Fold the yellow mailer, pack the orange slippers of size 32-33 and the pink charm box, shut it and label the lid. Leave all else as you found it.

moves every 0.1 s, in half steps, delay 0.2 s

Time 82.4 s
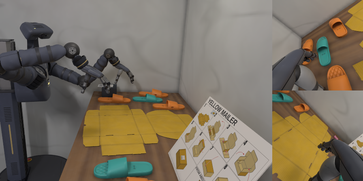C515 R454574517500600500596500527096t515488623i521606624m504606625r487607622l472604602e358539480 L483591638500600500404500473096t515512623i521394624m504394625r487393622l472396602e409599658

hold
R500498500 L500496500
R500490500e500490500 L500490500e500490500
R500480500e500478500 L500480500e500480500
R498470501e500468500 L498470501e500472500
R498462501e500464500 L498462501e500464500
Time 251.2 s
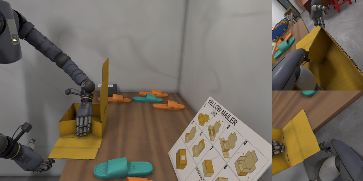C515 R410622455499531595567571478096t515488622i521606624m504606625r488607622l472602604e336538400 L437623513501600498499502600096t515512623i520393624m504392625r488393622l472395602e392552596

Lm499503501
Lt499499500l499501500
Lm499503502
Lt500498500l500501501
Ll499497499
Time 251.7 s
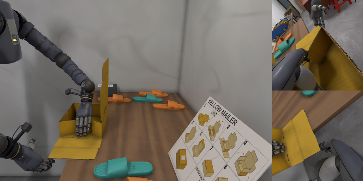C515 R410622455499531595567571478096t515488622i521606624m504606625r488607622l472602604e336538400 L437623513501600498499502600096t515512623i521394624m504393624r488393622l472396602e392552596

Lt500498500i500501501l500499499
Lt500496501m499504502l500501500
hold
Lt500497501l500499499
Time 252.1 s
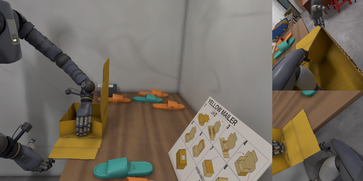C515 R410622455499531595567571478096t515488622i521606624m504606625r488607622l472602603e336538400 L437623513501600498499502600096t515511622i521394624m504392625r488393622l471395602e392552596

Ll500498499
Lt500497501m499505502l500498499
Rl500502499 Ll500497498
Ll499497498
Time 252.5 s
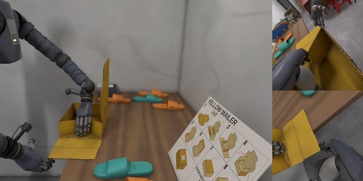C515 R410622455499531595567571478096t515488622i521606624m504606625r488607622l472602603e336538400 L437623513501600498499502600096t515511623i521395624m504393625r488393622l472398604e392552596

Lt500497500l499497498
Li500499500
Ll499496498
Lt500497501l499495497
Lm499506501
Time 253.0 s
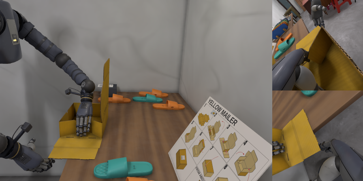C515 R410622455499531595567571478096t515488622i521606624m504606625r488607622l472604602e336538400 L437623513501600498499502600096t515510623i521395624m504393625r488393622l472397603e392552596

hold
hold
L500516504
Lt500498500l499500500
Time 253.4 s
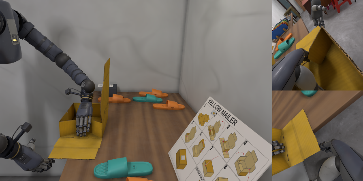C515 R410622455499531595567571478096t515488622i521606624m504606625r488607622l472604602e336538400 L437623513501600498499502600096t515510623i521395625m504393625r488393622l471394601e392552596

hold
Lm500506502
Lt500497501
Li500498499l500499500
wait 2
Li500497499l501501501
Lt500498500
hold
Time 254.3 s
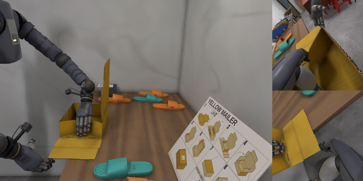C515 R410622455499531595567571478096t515488622i521606624m504606625r488607622l472604602e336538400 L437623512501600498499502600096t515510623i521397625m504393625r488393622l471394601e392552596

hold
Ll500499499
hold
Lm499507502l499498499
hold
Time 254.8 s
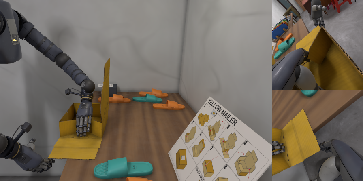C515 R410622455499531595567571478096t515488622i521606624m504606625r488607622l472604602e336538400 L437623513501600498499502600096t515510623i521394624m504393625r488393622l473397603e392552596

Ll499496498
Ll499498499
hold
hold
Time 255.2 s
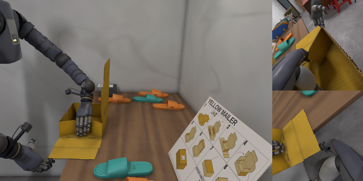C515 R410622455499531595567571478096t515488622i521606624m504606625r488607622l472604602e336538400 L437623512501600498499502600096t515510623i521394624m504393625r488393622l472394602e392552596

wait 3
Ll500501500
hold
Ll500501501
Ll500497499
Li500501500l500499499
Li500501500l501502501
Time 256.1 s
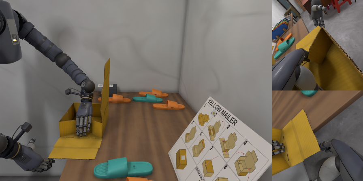C515 R410622455499531595567571478096t515488622i521606624m504606625r488607622l472604602e336538400 L437623512501600498499502600096t515510623i521394624m504393625r488393622l472395602e392552596

Li500499500
Lm499507502
hold
Ll499498499
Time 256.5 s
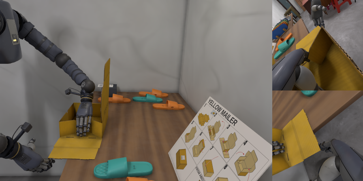C515 R410622455499531595567571478096t515488622i521606624m504606625r488607622l472604602e336538400 L437623512501600498499502600096t515510623i521397625m504393625r488393622l473398603e392552596

hold
Ll499497498
Ll499497498
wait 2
Lt501498501
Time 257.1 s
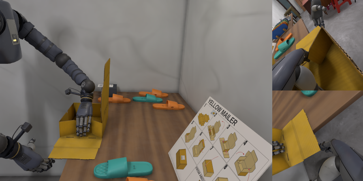C515 R410622455499531595567571478096t515488622i521606624m504606625r488607622l472604602e336538400 L437623512501600498499502600096t515510623i521396625m504394625r488393622l472396603e392552596

Ll499497498
hold
hold
Ll499496498
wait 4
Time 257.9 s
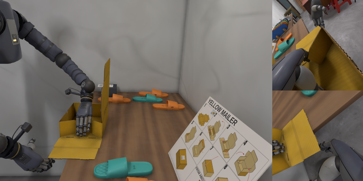C515 R410622455499531595567571478096t515488622i521606624m504606625r488607622l472604602e336538400 L437623512501600498499502600096t515510623i521396625m504394625r488393622l471393601e392552596

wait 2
Lm500507501
Ll500501500
Ll500501501
Ll500501501
Ll501502501
R503500501 Li500498499m499507502l501503502
R504500503 L499516507 B500500499
L500516509i500497499l501503502 B500500497
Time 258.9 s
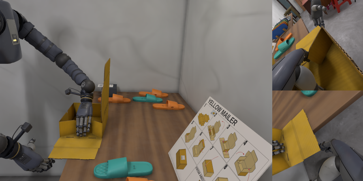C515 R410622455499531595567571478096t515488622i521606624m504606625r488607622l472604602e336538400 L437623512501600498499502600096t516510623i521396625m504394625r488393622l472395602e392552595

R504502503500498500500 L500516509505498502500l500501501 B500500494
R505502504 L499516512 B500500492
R507500505500498500500 L499516512505496502500i500499500l499499499 B500500490
R509500509500498500500 L499516514t500499500i500501500m500505502l499498499 B500500488
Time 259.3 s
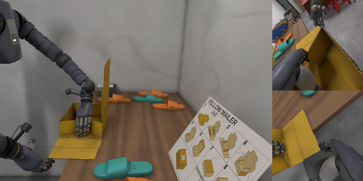C515 R410622455499531595567571477096t515488622i521606624m504606625r488607622l472604602e335538400 L437623512501600498500502600096t516509623i521393624m504395625r488393622l473398603e393552596

R510500510500496500500 L500516516505496502500 B500500485
R513500511501496502500 L499516519506496503500t499499500m500502502l499497498 B500500483
R514502513501494502500 L499518523506494503500m500499502l500498499 B500500482
R516502516500494500500 L498518526506494503500m500496501l500498499 B500500481
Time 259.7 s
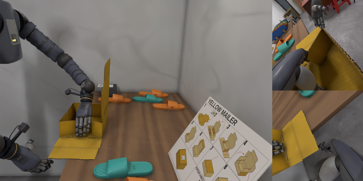C515 R409622454501531595566571477096t515488622i521606624m504606625r488607622l472604602e333539399 L437623511501600497500503600096t516509623i521395624m504400626r488393622l472396603e394552596

R519502519500494500500 L499518528506494503500m500493501l500497498 B500500480
R520500521500492500500 L499518528506494503500m501491500 B500500478
R520500521500492500500 L497518529508492502500m501489500 B500500477
R520502521500492500500 L497518529508492502500m501487500l499498499 B500500476
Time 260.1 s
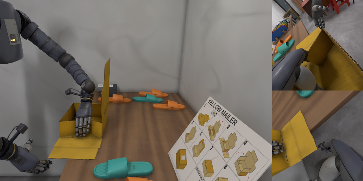C515 R409622453502530595566571476096t515488622i521606624m504606625r488607622l472604602e331540399 L437623510501600497501503600095t516508623i521394624m504403626r488393622l472395602e397552597

R521502523500492500500 L498518530506492503500m501486499 B500500476
R524502523498490501500 L497518533506492503500t500503500m500485499 B500500476
R525500525500490500500 L498518535506492503500t500504500m500485499 B500500476
R525500525500490500500 L498518535506492503500t500504499m500485498 B500500476
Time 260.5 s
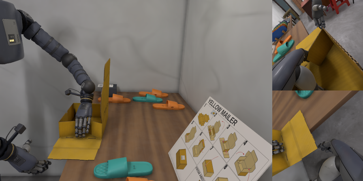C515 R408622452502531595566571475096t515488622i521606624m504606625r488607622l472604602e328543398 L437623509501600497502503600096t515509623i521394624m504399626r488393622l472394601e402552598

R523502526500492500500 L497518533506492503500m500484498l500501500e496494522 B500500477
R525502525500492500500 L497516533506492503500t500501499m501487498l500501501 B500500478
R525502525500490500500 L498516535505492502500l500501501 B500500479
R522500524501490502500 L499516532505492502500l500499500 B500500479
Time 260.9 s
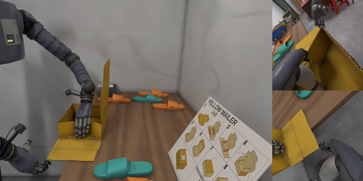C515 R408622452503531595566571475096t515488622i521606624m504606625r488607622l472604602e326545398 L437623509501600497502503600096t515512623i521394624m504392625r488393622l472395601e405551600

R520500524501492502500 L498514530506492503500i500501500m500493499l500501501 B500500480
R520502521500494500500 L498514530506492503500t500501500m500494498 B500500482
R520502521500492500500e525508500 L499514528505494502500i500500501m500496499 B500500485
R519500519500492500500 L499514528505494502500t501501500m500498499 B500500486
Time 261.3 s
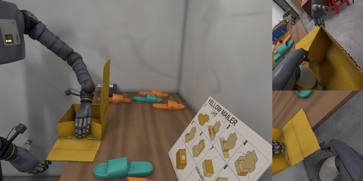C515 R408622452502530595566571476096t515488622i521606624m504606625r488607622l472604602e324548399 L437623509501600498502502600096t515512622i521395624m504388625r488393622l472395602e408550601

R518500516500494500500 L498514526504494503500m500499500 B500500488
R514500517500494500500 L499514523504494503500m500501501 B500500490
R513500516 L499514523m500503501 B500500493
R511500512498496501500 L499514523503496501500m500505502 B500500495
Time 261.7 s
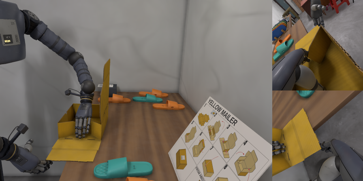C515 R409622453501530595566571477096t515488622i521606624m504606625r488607622l472604602e324550400 L437624510501600498501502600096t514512623i521394624m504387624r488393622l472396603e410549603

R509500509 L500514521503496501500m500507502 B500500497
R507500508500498500500 L500514516504496503500t502503499m499508502
R507502508500498500500 L500514516t503505498i500502500m499510502
R506502506500498500500 Lt503505498m499511502l500499499
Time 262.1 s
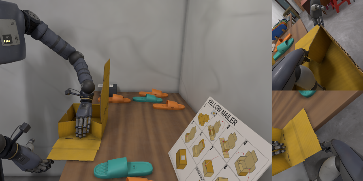C515 R410622454500531595566571477096t515488622i521606624m504606625r488607622l472604602e324552401 L437624511501600499500501600096t514512623i521394624m505386624r488393622l472396603e410549604

L499514512t502504498i500503500m499513502
Li500503501m499514503
Li500504502m499514503
L499512507505498502500t499499501i500505502m499515503
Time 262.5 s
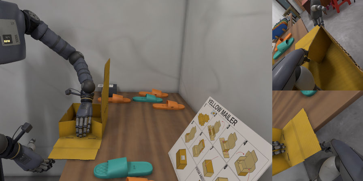C515 R411622455499531595566571478096t515488622i521606624m504606625r488607622l472604602e325552401 L437624512500600498499502600096t516517621i521397624m504388624r488393622l473398603e410549605

Lt498497501i500506502m500516503l499496498
R501500502 Lt501496502i500505501m500516503
Lt501495502l499495497
L501502502500500500500m500515502
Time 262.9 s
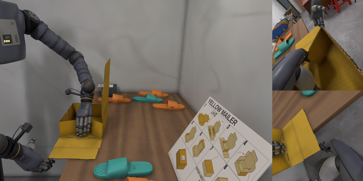C515 R411622455499531595566571478096t515488622i521606624m504606625r488607622l472604602e325552401 L437623512500600497499503600096t515516621i521401626m504391624r488393622l472397603e409549605

L501502502t502496501m500515502
Lt502496501
Li500493499m500504501l500501501
Lt501497501i500491498m500502501
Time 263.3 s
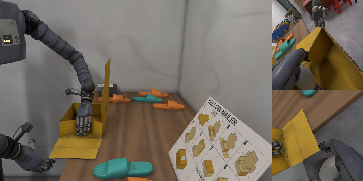C515 R411622455499531595566571478096t515488622i521606624m504606625r488607622l472604602e325552401 L437623512501600496499504600095t517513623i521404626m504401626r488393622l472393600e409549606

Lm500501501l500502501
Li500497499m500499500l500502501
Lt500498500m500497500l500502501
Lm500496500
Lm500495500
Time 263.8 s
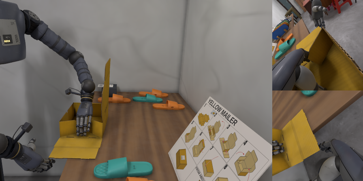C515 R411622455499531595566571478096t515488622i521606624m504606625r488607622l472604602e325552401 L438623512501600497499503600096t518510623i521395624m504401626r488393622l472395602e409549606

Lt501499500m499494499
Lt501499500i501499499m499493499
Lt501499500m500494499l501501501
Lt501498500i500498499m500497500
Lt501499500i500496499l501502501
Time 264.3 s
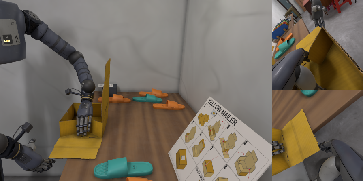C515 R411622455499531595566571478096t515488622i521606624m504606625r488607622l472604602e325552401 L438623512501600497499503600096t518509623i521397625m503394625r488393622l472396602e409549606

Li500494498l500500499
Li500496499l499499499
Lt500499500i500499500m501500500l499500500
Li500501501l499499500
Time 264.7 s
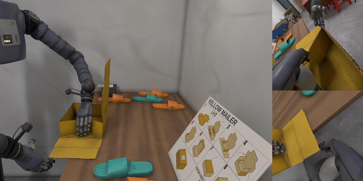C515 R411622455499531595566571478096t515488622i521606624m504606625r488607622l472604602e325552401 L438623513501600498499502600096t518509623i521394624m504393625r488393622l473398603e409549606

hold
Ll500501500
Lt499499500m500501500l501502501
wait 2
R499476503 Lt499499500l500503501
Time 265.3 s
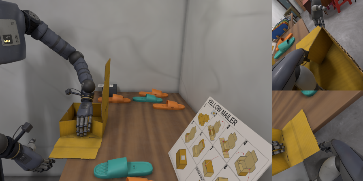C515 R411622455499531595566571478096t515488622i521606624m504606625r488607622l472604602e325552401 L438623512501600498499502600096t518509622i521394624m504393625r488393622l472397603e409549606

R499448507500498500500 Lt498499500l500503502
R503424514 Lm500501500l500503501
R505412522500498500500 Ll501502501
R509408534 Lt498498500m501502500
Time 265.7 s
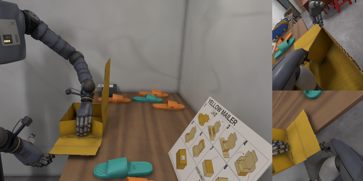C515 R411615456498531595567571478096t515488622i521606624m504606625r488607622l472604602e325549398 L438623512501600498499502600096t518510622i521394624m504393625r488393622l473400604e409549606

R514410543
R516418555 Lt498498500
R517426566
R520436575i501498500 Lt498499501
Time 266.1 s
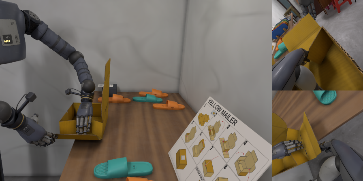C515 R413596464498531595567571478096t515488622i520607624m504606625r488607622l472604602e326541392 L438623512501600498499502600096t517509622i521394624m504394625r488393622l474401605e409549606

R522446583
R523458590i501499500 Lt498498500
R523470590i501499501 Lt498498500m500500501
R520482575i501499501 Lm500499501l499500500
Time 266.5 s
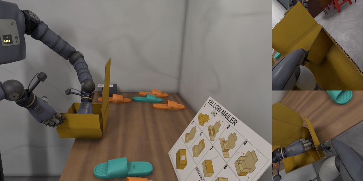C515 R417583480498531595567571478096t515488622i521605624m504606625r488607622l472604602e333546394 L438623512501600498499502600096t516510622i521394624m504395625r488393622l474402605e409549606

R513492550 Ll499499500
R499504503i501499500 Lm500498500
R489514454t500510502i501493502m500495500r500495500l500497502 Lt500499500
R480524408t500519502i500485501m500488500r500488500l500491505 Lt501499500m500498500l500498498
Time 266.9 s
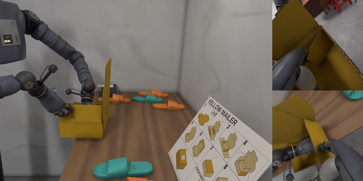C515 R421579494497531595567571479096t515488622i521605624m504606625r488607622l472604602e341557404 L438623513501600497498503600096t514509622i521394624m504395626r488393622l473400605e409549606

R477530383m500488500r500489500
R490524371t500512500i499490499m500488500r500489500l501491504 Lm500498500l500498499
R508514375501496497500t500504500i500492500m500488500r500489500l501491503 Lt502499501l499495497
R525500407496484484500t500503500i500495500m500495500r500490500l500491502
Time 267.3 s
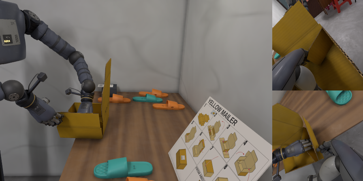C515 R417585470498531595567571479069t515507624i521589625m504593625r488594622l472595607e331540391 L438623512501600497499503600096t514509622i521394624m504394626r488393622l473401605e409549606

R534490445493472470500t500502500i500496500m500495500r500496500 L498500496
R539482475489464458500t501509500i500497500m500499500r500498500 L497482486500498500500m499498499l499497498
R541476487488458452500t500501500i500499500m500497500r500499500 L496460472498496501500
R540476490488456452500t500508500i500495500m500497500 L500438466t500503500l499496498
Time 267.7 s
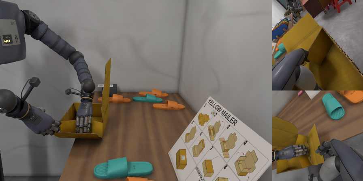C515 R421584455489535593579560486059t515510624i521584625m504585625r488585622l472585609e331537389 L437623512501600498498502600096t516508623i521394624m504394626r488393622l473399604e409549606

R538476491488456452500t500497500i500501500m500499500 L501424468t499504500m500501500
R538480491487456450500 L502410483
R535486490487456450500t500495500 L502408508l500499500
R532492487487458450500 L500434550
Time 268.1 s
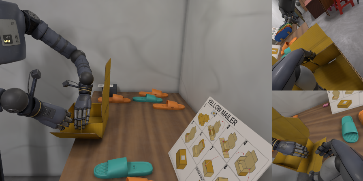C515 R429579453476550583595528511053t515514625i521582626m504583625r488584622l472585609e338543393 L437609505501600497497503600096t515512623i521394624m503393625r488393622l472396602e412546604

R526498486488458452500 L500468584
R524506485488456452500 L502496601502500499500
R520512482487456450500 L504516600502500495500e461470571
R518520479487456450500 L505544586500500487500
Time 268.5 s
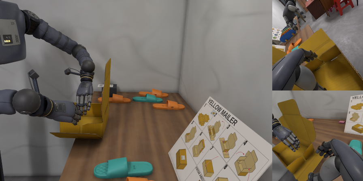C515 R437579448473569567589492545058t515511625i521583625m504583625r488584622l472585609e350549399 L438597520501600497497503600096t515512623i521394624m503393625r488393622l472395602e409538618

R516526475487458450500 L504568571501500481500
R513530475488458452500 L503580551502500483500
R513532473488456452500 L502582533501500486500
R513532475487456450500 L501572515
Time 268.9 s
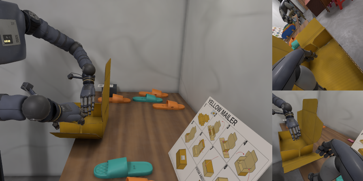C515 R440584444480582553567472568058t515511625i521583625m504583625r488584622l472585609e356551402 L439607535511599498497503600096t515512623i521394624m503393625r488393622l472395602e402536627

R512532475487456450500 L502556504
R511532474488456452500 L502540499
R511534474488458452500 L499530498
R509540479489460454500 L499516498
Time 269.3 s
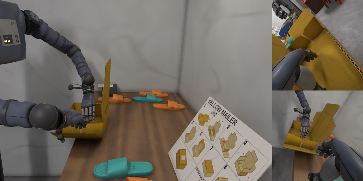C515 R444592437499592540524461589058t515511625i521583625m504583625r488584622l472585609e365552406 L440622538516599498497503600096t515512623i521394624m503393625r488393622l472395602e399541626

R507550483491466462500
R505570493493480479500 L499508503m501500501
R505588504
R502584508499498498500 Lt501497501
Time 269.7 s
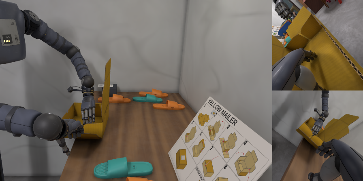C515 R445601433514592536493465593058t515511625i521583625m504583625r488584622l472585609e369552408 L440624538516599498497502600096t514514622i521394624m503393625r488393622l472395602e399542625

R501564506
R502536504 Lt501496501m501501500
hold
hold
